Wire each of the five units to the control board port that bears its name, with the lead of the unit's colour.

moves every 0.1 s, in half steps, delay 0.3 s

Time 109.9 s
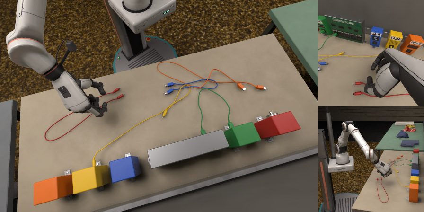C571 R438651310539589525526516405015t524541655i524593656m509562605r486557594l469556585e439544406

R475520520491472489500
R480516517493476493500
R485512514497480495500
R490508511501486497500
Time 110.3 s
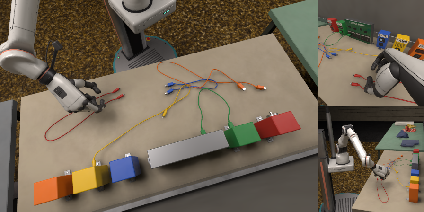C571 R432655314541587527549504413015t524541655i524593656m509562605r486557594l469556585e431552401

R494504506500492500500
hold
hold
hold
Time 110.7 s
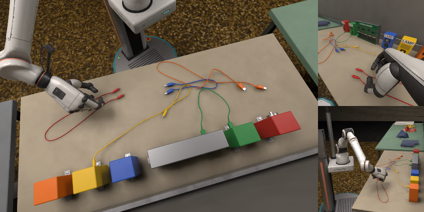C571 R429658316540587530560500420015t524541655i524593656m509562605r486557594l469556585e428556399

hold
hold
R504500502
hold
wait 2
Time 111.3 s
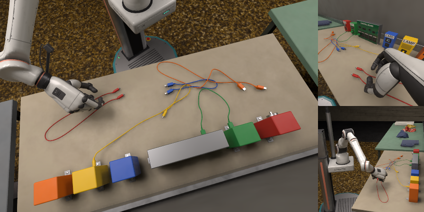C571 R428658317540587530561500421015t524541655i524593656m509562605r486557594l469556585e428557398

R509504511499500498500
R518510522496500498500
R528516534492502495500
R532520541491504494500
R535526542491504494500
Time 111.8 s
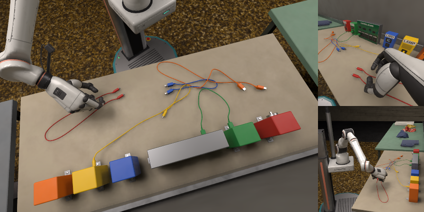C571 R429659317540587530561499421015t524541655i524593656m509562605r486557594l469556585e428556399

R535530537491502494500
R527532528494500494500
R519532519
R514528510
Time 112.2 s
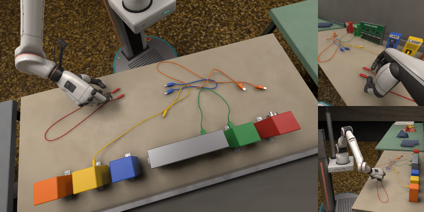C571 R437665326545587523559491419015t524541655i524593656m509562605r486557594l469556585e430551403

R505518504
R499508506
R495500510
R494498513
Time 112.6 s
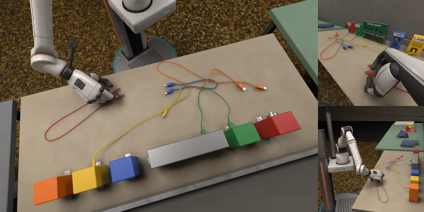C571 R441671329546586521558489420015t524541655i524593656m509562605r486557594l469556585e429552402

R494498513
R493498511
R493498511
R495502508505500504500
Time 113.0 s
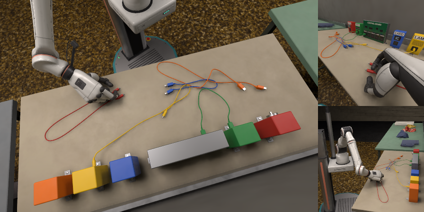C571 R440672331546586521558489420014t524542655i524593656m509562605r486557594l469556585e429552403

R498504504512500509500
R501504502514500510500i500499500
R501504502510500508500
hold
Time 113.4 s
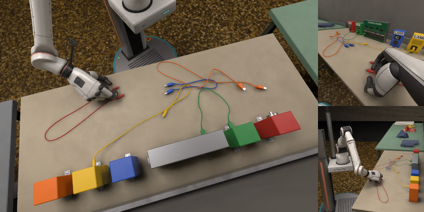C571 R438672333545586524558492419014t525542655i524593656m509562605r486557594l469556585e429551403

R501500502501500502500
hold
hold
Rt500504500i501495500
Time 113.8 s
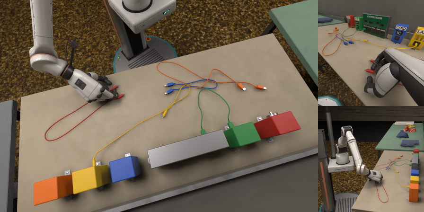C571 R438673333541586529559500419014t525542655i524592656m509562605r486557594l469556585e430551403

hold
Rt500504500
Ri500495500
Rt499502500
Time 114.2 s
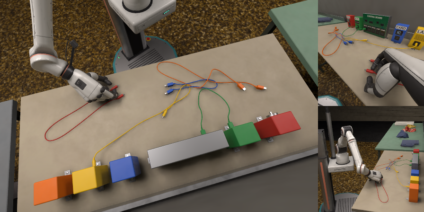C571 R438673333541587529559500419011t525543655i525590656m509562605r486557594l469556585e430551403

Rt499502500i500495500
Rt499503500i500495500
Rt500504500i501495500
Ri501495500
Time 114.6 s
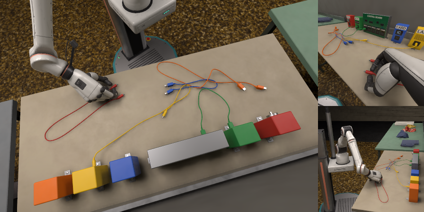C571 R438673333541587529559500419006t525546655i525585657m509562605r486557594l469556585e430551403

Rt500504500i501495500
Rt500499500i500499500
Rt500509496i501491495m500500498r500500498l501500498
Rt502518490i503483488m500499495r500500496l501501496
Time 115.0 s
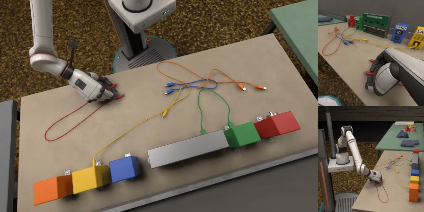C571 R438673333541587529559500419000t525550655i526580657m509562605r486557594l469556585e430551403

Rt502522488i504480486r500500496
R501486502t502517491i502485491m500500495r500500496l501501496
R502462503t501515493i499487493m500500495r500500496l501501496
R504432500501508502500t501512495i500489495r500501496
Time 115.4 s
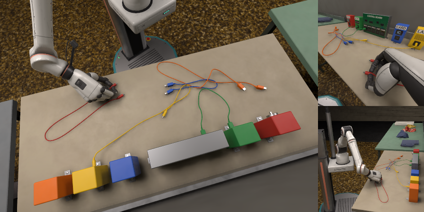C571 R438673333541587529559500419000t525551654i529578656m509561602r486557591l470556582e430551403

R509410495505520504500m500500496r500501496l500501497
R519410486509528506500t502514493i502487493m500500496r500501496l500501497
R536430475510532508500t503517491i503485491m500500496r500501496l500501497
R549450465511534507500t503520489i504482489m500501496r500501496l500501497
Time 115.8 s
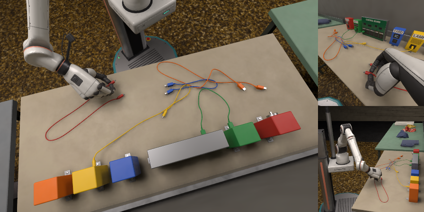C571 R439660332542587527552502415000t524551654i526577656m509561596r486558586l470558577e435543410

R551470461511532507500t503522488i504480488l500501497
R551480461511532510500t504525486i505478485m500502498r499502498
R552486463509534511500t504526485i505477484m500502498
R551490464507534512500t504527485i505476484r499502499
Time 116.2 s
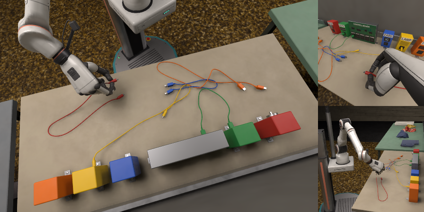C571 R447649326543587524532511406000t525551654i526577656m509562591r486558581l469559574e443536416

R548492463507532512500
R548494463506534510500
R549496465506536510500
R546498467506534510500
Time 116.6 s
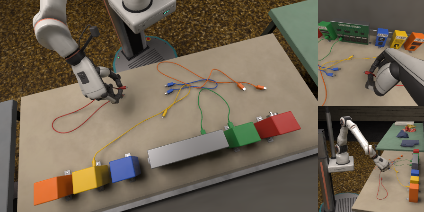C571 R458646317543588521506520402000t525552654i526578656m509564589r486560580l469559572e452532420

R547498466504534510500
R547498466503536508500
R546498467501534506500
R543498466498534504500
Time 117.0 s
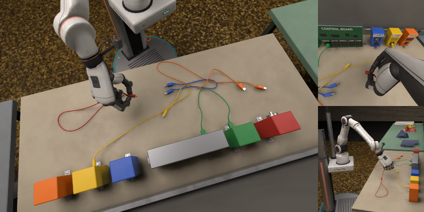C571 R468646309541590515479525406000t525552654i526578657m509564589r486560580l469559572e459531421

R544500468497534502500
R546500467497534502500
R546500464496534500500
R548500463494536499500
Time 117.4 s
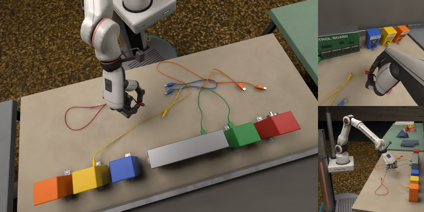C571 R479645299541591503452524416000t525552654i526578657m509564589r486560580l469559572e465531419

R549502465493538497500
R549504465491536496500
R551506461492536495500
R552512466491536494500
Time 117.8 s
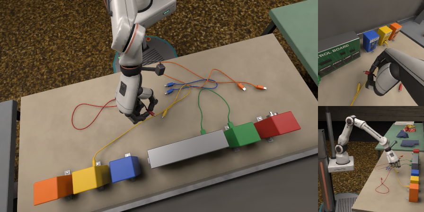C571 R490646291541590489432523431000t525552654i526578657m509564589r486560580l469559572e471533415

R553524486491536494500
R557536509493536493500
R571536520492536491500
R577532523493534493500
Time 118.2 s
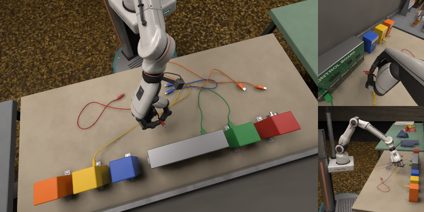C571 R502649283540587473416523450000t525552654i526578657m509564589r486560580l469559572e479538409

R577530523496528493500
R566524520499520494500
R550518516501510497500
R532512511
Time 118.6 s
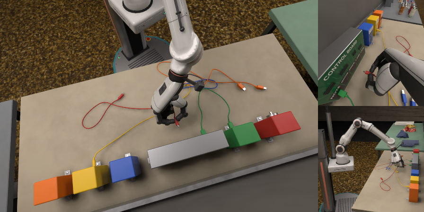C571 R516656286537584460408526469000t525552654i526578657m509564589r486560580l469559572e486541407

R515504505t504525486i505477485r500501499
Rt503521489i504481489m500501498r500502498l500501499
Rt502516492i503485492m500501497r500501497l500501498
Rt502512494i502488494m500501498r500501498
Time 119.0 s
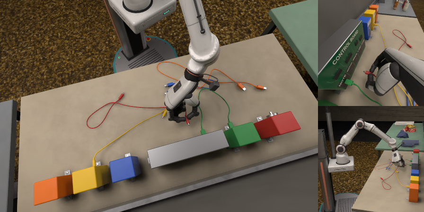C571 R526660289535583457407527476000t525552654i526578657m509564589r486560580l469559572e493544406

Rm500499500l500499500
Rt502513494m500499502r500500501
hold
R497498502
